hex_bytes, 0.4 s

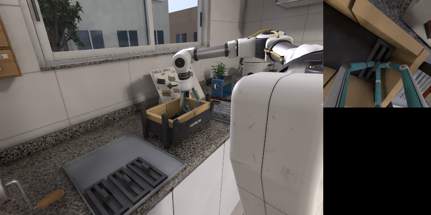R 132 361 849, 15 98 14, 69 -20 70, 7, tips 0 -13 198, 4 7 197, -4 7 197. Base. Camera 421, -2 35 94, 100 7 0

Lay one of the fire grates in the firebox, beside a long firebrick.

805801807800800800EFA8007168519298A78786D5897873800800800
